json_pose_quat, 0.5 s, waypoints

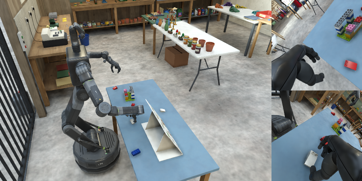R 346 -332 38, -1 7 -100, -16 98 8, 37, tips 15 11 113, 15 82 114, 6 44 74, -10 40 66, -22 39 60. L 362 339 173, 0 0 -100, -91 42 0, 41, tips 15 -19 124, 24 -74 125, 6 -75 125, -10 -40 66, -21 -39 60. Base. Camera -14 -1640 1260, 24 79 -56, 95 -31 -3
{"right": {"position": [0.346, -0.332, 0.038], "rotation": [0.003, 0.078, -0.996, -0.038], "gripper": 0.037, "thumb": [0.015, 0.011, 0.113], "index": [0.015, 0.082, 0.114], "middle": [0.006, 0.044, 0.074], "ring": [-0.010, 0.040, 0.066], "little": [-0.022, 0.039, 0.060]}, "left": {"position": [0.362, 0.339, 0.173], "rotation": [0.001, 0.537, -0.844, 0.001], "gripper": 0.041, "thumb": [0.015, -0.019, 0.124], "index": [0.024, -0.074, 0.125], "middle": [0.006, -0.075, 0.125], "ring": [-0.010, -0.040, 0.066], "little": [-0.021, -0.039, 0.060]}, "base": [0.000, 0.000, 0.000]}

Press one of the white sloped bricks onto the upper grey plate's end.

{"right": {"position": [0.344, -0.332, 0.003], "ring": [-0.010, 0.040, 0.065], "little": [-0.021, 0.039, 0.060]}, "left": {"rotation": [0.000, 0.537, -0.843, 0.001], "index": [0.024, -0.075, 0.125]}}
